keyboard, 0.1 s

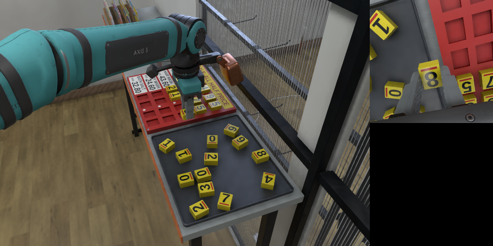R -17 538 680, 0 100 -1, -29 1 96, 27. Camera 606, -3 65 76, 100 4 0

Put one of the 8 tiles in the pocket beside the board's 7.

> a5 f4 w20 x27
